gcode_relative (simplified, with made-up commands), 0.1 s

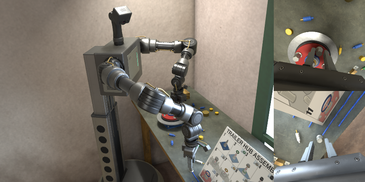R 521 -393 53, 0 0 -100, -21 -98 0, 34. L 395 79 99, 0 0 -100, 75 -66 0, 27. Base. Camera 607 -1437 971, -28 86 -43, 96 27 -9

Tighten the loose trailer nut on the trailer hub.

T2 G91 G1 X0.3 Y-0.1 Z0.0 A0.0 B0.0 C12.3 S26.8
